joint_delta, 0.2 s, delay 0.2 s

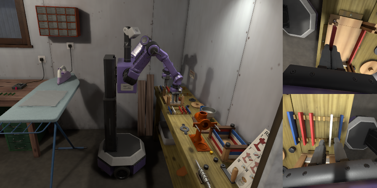R joints 152 9 7 115 -5 -46 -76, 455 -229 105, 0 0 -100, -97 -24 0, 24. L joints 149 2 36 107 -8 -59 -27, 436 42 151, 0 0 -100, 100 1 0, 6. Torso joints 659. Base. Camera 10 -1675 760, 10 92 -38, 100 -9 4

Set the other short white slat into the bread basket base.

R451465474499528566578500 L500500500500500500500494 B500500500
